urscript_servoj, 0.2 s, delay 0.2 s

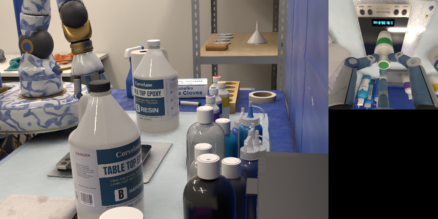R joints 6 9 -38 133 19 33 -119, 335 -221 176, 17 -4 -99, 51 86 5, 22, tips 0 -18 146, 18 10 146, -16 9 146. Torso joints 579. Base. Camera 758 -1303 503, -20 94 -29, 98 19 -5
servoj([0.1124, 0.1569, -0.6628, 2.3134, 0.3388, 0.5844, -2.0682])
rq_move(215)
set_thumb([0.000, -0.018, 0.146])
set_index([0.018, 0.010, 0.146])
set_middle([-0.016, 0.009, 0.146])
set_torso([0.579])
set_base([0.000, 0.000, 0.0000])

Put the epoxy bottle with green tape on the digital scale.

servoj([0.1118, 0.1577, -0.6630, 2.3126, 0.3380, 0.5850, -2.0662])
rq_move(208)
set_thumb([0.000, -0.021, 0.146])
set_index([0.019, 0.012, 0.146])
set_middle([-0.018, 0.011, 0.146])
